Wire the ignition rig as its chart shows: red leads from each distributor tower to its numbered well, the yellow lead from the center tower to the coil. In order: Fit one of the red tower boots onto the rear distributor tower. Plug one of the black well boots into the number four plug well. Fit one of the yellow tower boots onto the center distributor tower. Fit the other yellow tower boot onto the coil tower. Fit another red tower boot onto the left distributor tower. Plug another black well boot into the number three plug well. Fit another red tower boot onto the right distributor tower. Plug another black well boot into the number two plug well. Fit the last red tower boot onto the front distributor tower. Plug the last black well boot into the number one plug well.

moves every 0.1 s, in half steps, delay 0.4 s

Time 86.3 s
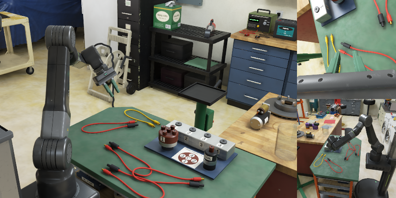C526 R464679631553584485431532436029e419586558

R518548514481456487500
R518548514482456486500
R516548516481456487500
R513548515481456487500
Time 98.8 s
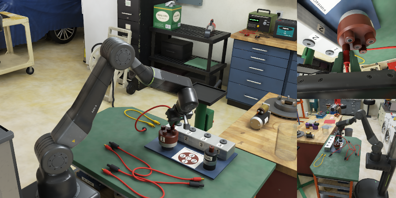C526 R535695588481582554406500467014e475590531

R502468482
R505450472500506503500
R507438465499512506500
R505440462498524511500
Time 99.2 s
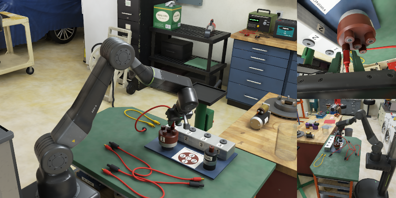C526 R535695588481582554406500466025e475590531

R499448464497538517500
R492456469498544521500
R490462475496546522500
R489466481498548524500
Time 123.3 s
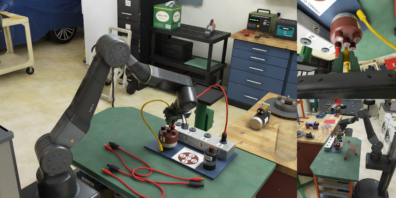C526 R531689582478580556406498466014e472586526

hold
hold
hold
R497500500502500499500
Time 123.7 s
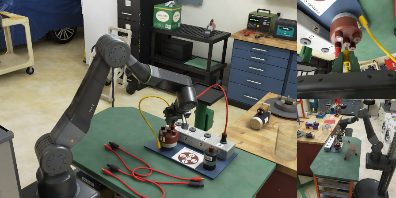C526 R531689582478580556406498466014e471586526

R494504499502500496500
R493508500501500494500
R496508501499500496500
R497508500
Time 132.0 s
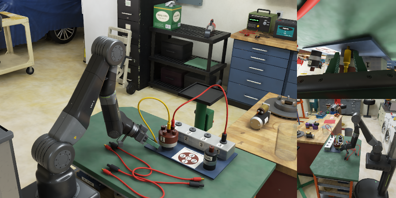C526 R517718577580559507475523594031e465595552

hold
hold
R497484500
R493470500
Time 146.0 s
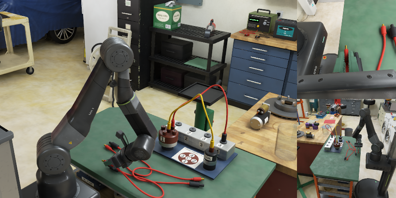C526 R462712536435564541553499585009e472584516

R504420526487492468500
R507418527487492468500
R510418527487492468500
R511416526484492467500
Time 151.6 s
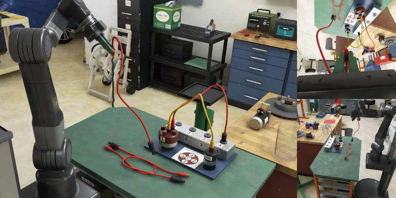C526 R469599562566574488519499598009e418570480

hold
R500484500
R499472506500498500500
R494476529498492501500
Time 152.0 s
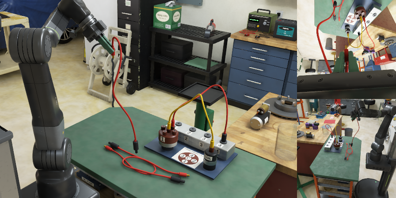C526 R469599562566574488519499598009e418570480

R488492555498486501500
R483520579500482503500
R478544590501478504500
R474558590501476504500
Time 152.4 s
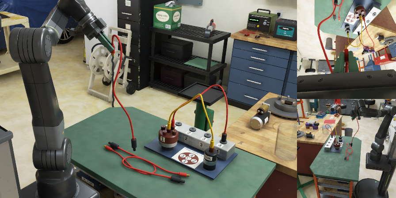C526 R469596562566574488518499598009e418570481

R470566588500474507500
R469572584500474507500
R468576579500476507500
R469580577501476509500
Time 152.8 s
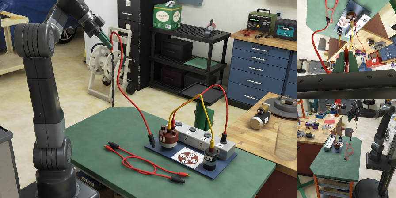C526 R465600577565576496506500600009e419569490

R472584574501474509500
R480588571503470508500
R492588567503468508500
R512588558503466508500
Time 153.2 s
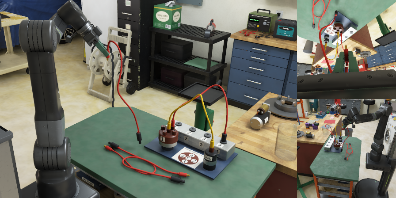C526 R459615596561579507488501599009e418568501

R532584544503462508500
R550574521503460508500
R565562498504462505500
R575552473504462505500
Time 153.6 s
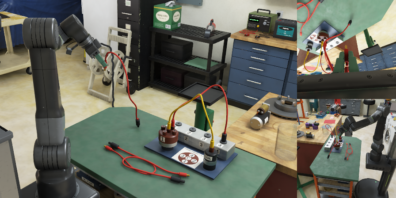C526 R454633611554582520468499595009e417569510

R581546454504464505500
R582540443504468502500
R584538442502472499500
R586538445502474496500
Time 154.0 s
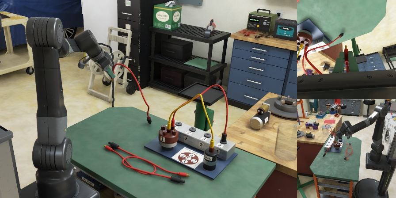C526 R464650617542584534443495582009e419569514

R589540449502476496500
R591540452501478494500
R593540458503480493500
R592542461506480491500
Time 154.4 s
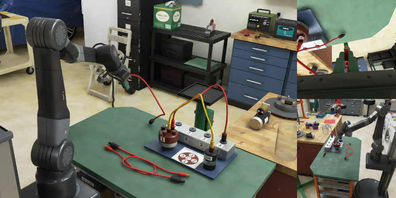C526 R483660606529584546423492564009e423569510

R594544462506482488500
R590544465507484485500
R580548467507488485500
R560552474505492489500
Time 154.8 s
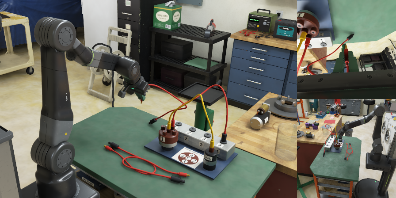C526 R500668597524582551415493552009e429570513

R537554483504496492500
R516546491
R502532496
R496516498
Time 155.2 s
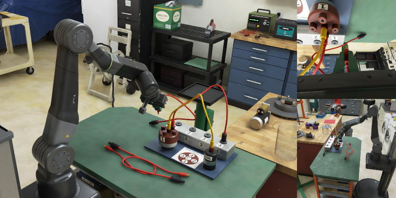C526 R521679589525577559409499541009e445574520

hold
hold
hold
hold
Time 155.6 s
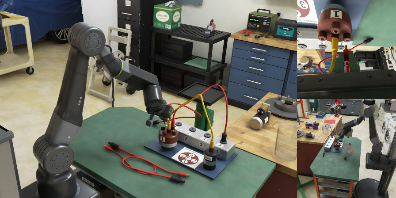C526 R525688587527575560408500540011e450576523

hold
R497496500
R496496498
hold
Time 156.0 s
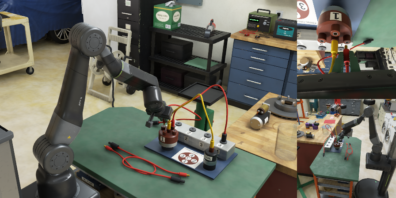C526 R525689587527575560408500540013e451576523

hold
hold
hold
R497502500504498502500
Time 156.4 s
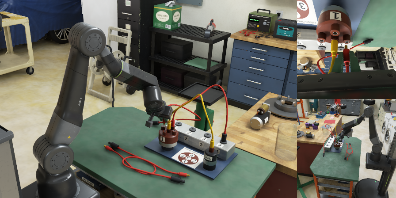C526 R524688587527575560408500540014e450576523

R496506498506498505500
R497508500506500505500
R497510500
R497510500
R497510500
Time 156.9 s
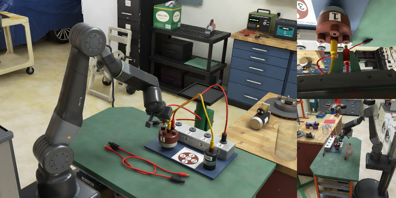C526 R524689587525575561408499539014e451576523

R497510500
R499510498
R499514498
R499516498
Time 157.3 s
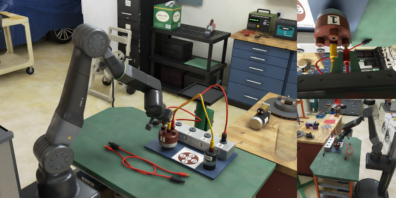C526 R524691587524574563408496540014e453577523

R499516498
R499520498
R499522498
R499520498
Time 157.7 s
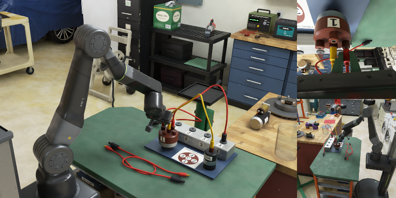C526 R524693587524573564408496540014e455578524

hold
R499512498
R499508498
R499502498
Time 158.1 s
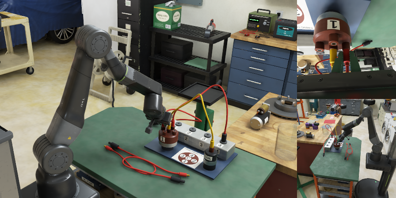C526 R524694587524573564408496539014e456578524

R499498498
R499494498
hold
hold
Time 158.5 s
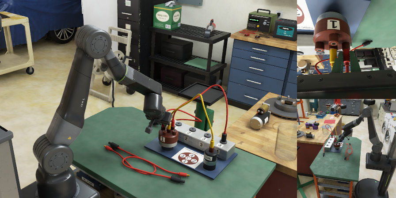C526 R524694587524573563408496540014e456578524

R499498498
hold
hold
hold
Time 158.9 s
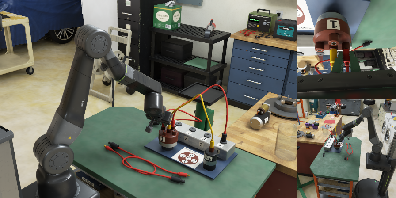C526 R524694587524574562408496540014e455578524

hold
hold
hold
hold
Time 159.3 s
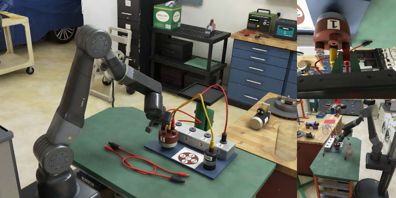C526 R524694587524574563408496539014e455578524

R499498498500500500511
hold
hold
hold
hold
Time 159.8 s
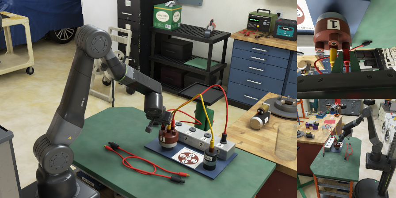C526 R524694587524574563408496540014e455578524

hold
R499498498
R496486491
R490472480
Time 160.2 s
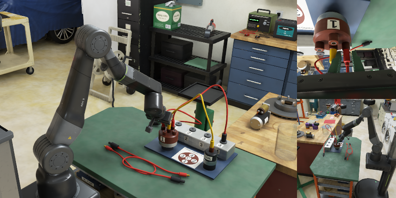C526 R524694587524574563408496539025e455578524

R482460471498504501500
R472462468496510508500
R467486485490518517500
R463514507486528525500
R465528533485536528500
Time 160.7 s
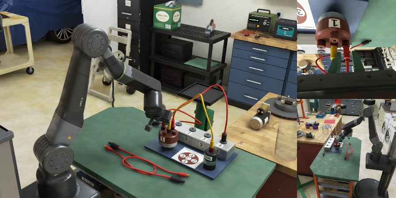C526 R523690585524574563408496540025e453577522

R467530546485540528503
R472526557487542527500
R481518566490542527504
R492510567489542530500
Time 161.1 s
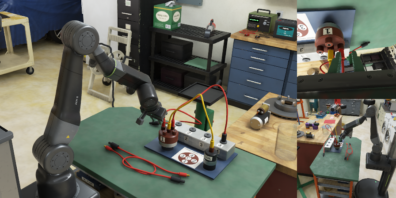C526 R516689583522582553417487555025e445574520

R502506565489542530503
R507504561489540530500
R510506559489540530500
R513508559488540528500
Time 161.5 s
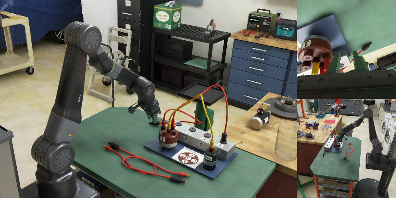C526 R511694596518590539441479578029e446577531

R513514559488540528503
R513518559488542528500
R516518560490542527500
R516518560489542525500
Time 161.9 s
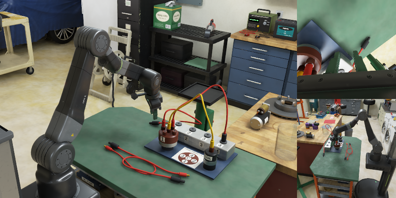C526 R513696610507596526472477593032e451583543

R516518557489542525500
R514520554490540524500
R512522548491538521500
R506532540491530519500
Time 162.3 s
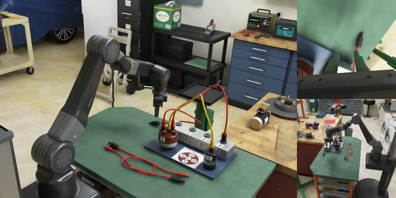C526 R517699623494598517506483598035e459594556

R499540530493522515500
R496540518497512507500
R493532507500504503500
R493518500
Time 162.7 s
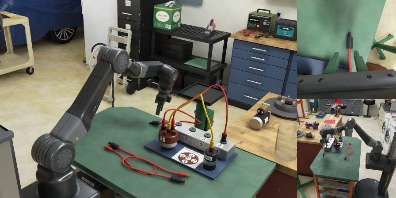C526 R520704634482598512537495593035e468608567

hold
R499498498502500499500
hold
hold
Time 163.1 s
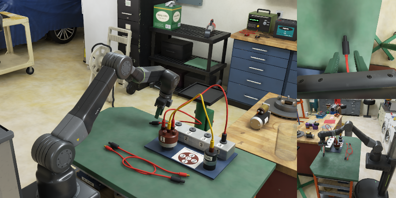C526 R519712638477597511544500590035e471617572

hold
hold
hold
R500498497
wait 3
R494510499500500503500
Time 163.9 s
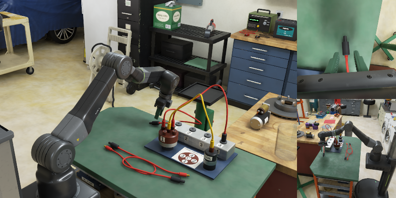C526 R519713638477597512544499590035e471617572

R490524500502500506500
R488534501503500508500
R488534501502500506500
R490530500
R490524500
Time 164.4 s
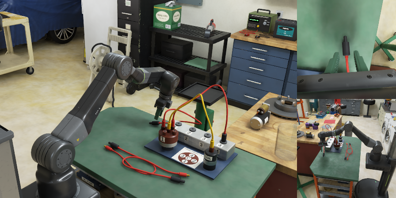C526 R518715638475596512544500590035e472618573

R493520500
R494514502
R496508501
hold
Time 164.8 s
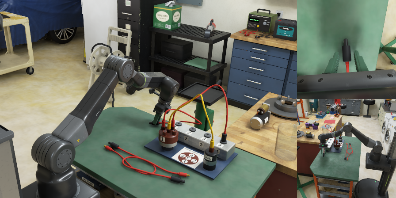C526 R516721639473595513544500590035e473621574

hold
R499498498500500500465
hold
hold
